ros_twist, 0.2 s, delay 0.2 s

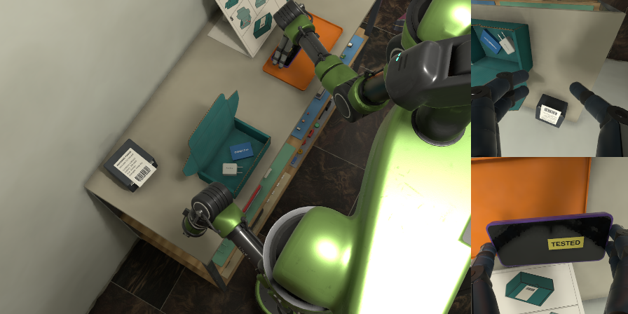R 493 -496 889, 6 10 -99, -1 100 10, 126, tips 0 -79 143, 12 80 143, -12 79 144. L 410 148 982, 27 -30 -91, 7 95 -30, 53, tips 0 35 145, 12 -35 146, -12 -34 147. Base. Camera 83 360 2325, 23 -28 -93, -84 -54 -5

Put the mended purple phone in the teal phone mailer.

right_twist: {linear: {x: -0.050, y: 0.227, z: 0.065}, angular: {x: 0.29, y: 0.01, z: 0.02}}
right_gripper: {position: 0.126}
right_thumb: {thumb_x: 0.000, thumb_y: 0.000, thumb_z: 0.000}
right_index: {index_x: 0.000, index_y: 0.000, index_z: 0.000}
right_middle: {middle_x: 0.000, middle_y: 0.000, middle_z: 0.000}
left_twist: {linear: {x: 0.000, y: 0.000, z: 0.000}, angular: {x: 0.00, y: 0.00, z: 0.00}}
left_gripper: {position: 0.053}
left_thumb: {thumb_x: 0.000, thumb_y: 0.000, thumb_z: 0.000}
left_index: {index_x: 0.000, index_y: 0.000, index_z: 0.000}
left_middle: {middle_x: 0.000, middle_y: 0.000, middle_z: 0.000}
cmd_vel: {linear: {x: 0.000, y: 0.000}, angular: {z: 0.00}}
